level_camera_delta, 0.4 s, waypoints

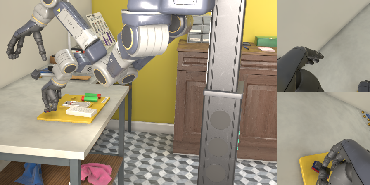R -325 461 1318, 0 100 0, -62 0 78, 0, tips 18 34 106, 19 56 108, 6 43 67, -10 40 59, -21 39 54. L -385 251 1295, 0 100 0, 96 0 -29, 96, tips 15 12 123, 21 -106 124, 4 -106 125, -13 -107 122, -28 -104 102. Base. Camera 489, 1 28 96, 100 -2 0

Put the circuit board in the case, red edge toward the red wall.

R523481565499453499499t501506497i501493496m500501496r500501498l500501498 L500500500 B500500500
